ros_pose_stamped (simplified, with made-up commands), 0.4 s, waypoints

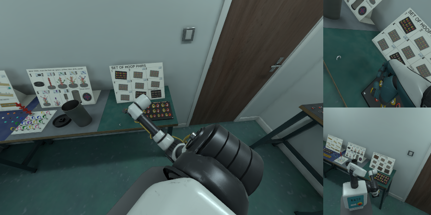R 501 -328 58, -1 -2 -100, 96 -29 0, 5, tips 18 33 106, 19 61 108, 6 44 74, -10 40 66, -22 39 59. Base. Head -48 47. Camera 47 -64 664, 45 -51 -74, -75 -66 0
pose: {position: {x: 0.5009, y: -0.3282, z: 0.0576}, orientation: {x: 0.803, y: 0.596, z: -0.009, w: 0.004}}
gripper: {position: 0.0047}
thumb: {thumb_x: 0.0178, thumb_y: 0.0328, thumb_z: 0.1062}
index: {index_x: 0.0185, index_y: 0.0613, index_z: 0.1083}
middle: {middle_x: 0.0061, middle_y: 0.0437, middle_z: 0.0741}
ring: {ring_x: -0.0096, ring_y: 0.0399, ring_z: 0.0656}
little: {little_x: -0.0217, little_y: 0.0385, little_z: 0.0594}
base: {forward: 0.0000, left: 0.0000, turn_left: 0.000}
head: {pan: -0.846, tilt: 0.819}

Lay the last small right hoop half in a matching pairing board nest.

pose: {position: {x: 0.5190, y: -0.3016, z: 0.0597}, orientation: {x: 0.917, y: 0.399, z: -0.012, w: -0.001}}
gripper: {position: 0.0050}
thumb: {thumb_x: 0.0178, thumb_y: 0.0320, thumb_z: 0.1061}
index: {index_x: 0.0185, index_y: 0.0611, index_z: 0.1082}
middle: {middle_x: 0.0058, middle_y: 0.0434, middle_z: 0.0734}
ring: {ring_x: -0.0096, ring_y: 0.0400, ring_z: 0.0652}
little: {little_x: -0.0214, little_y: 0.0386, little_z: 0.0588}
base: {forward: -0.0001, left: -0.0001, turn_left: 0.000}
